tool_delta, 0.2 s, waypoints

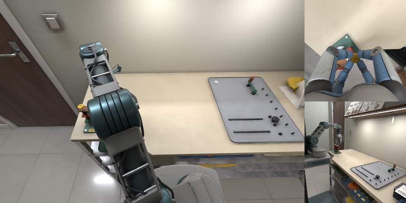R -201 550 441, 1 100 0, 18 0 -98, 21, tips 0 -21 155, 20 0 156, 0 20 156, -20 0 156. Base. Head -3 52. Camera 737, 0 78 62, 100 0 0

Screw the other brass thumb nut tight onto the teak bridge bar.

R474501501500500493485t500508496i485500492m500486493r515500492 B500500500 E500500
